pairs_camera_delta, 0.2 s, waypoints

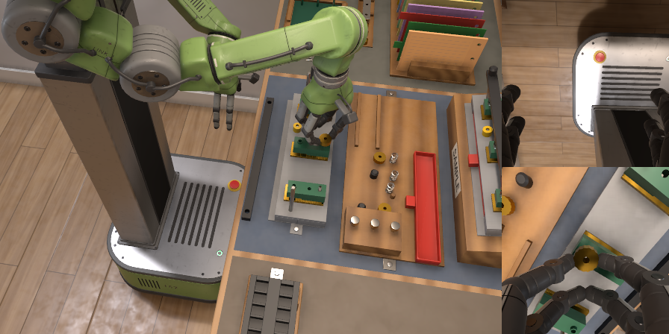R 142 -74 1004, 1 57 82, -90 36 -24, 19, tips 18 -16 147, 18 19 147, -18 6 144, -18 -6 144. L -67 -178 1438, 1 56 83, -16 82 -55, 126, tips 18 74 147, 18 -74 147, -18 -74 147, -18 74 147. Base. Camera 1692, -1 -56 -83

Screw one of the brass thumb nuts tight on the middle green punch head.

R: position x=+0 y=+3 z=+5 rotation rx=+0.1 ry=+0.1 rz=+0.8 grip=-16 thumb thumb_x=+0 thumb_y=+11 thumb_z=-4 index index_x=+0 index_y=-16 index_z=-5 middle middle_x=+0 middle_y=-6 middle_z=-3 ring ring_x=+0 ring_y=+5 ring_z=-2 | L: position x=+0 y=-1 z=+0 | base forward=+0 left=+0 turn_left=+0.0
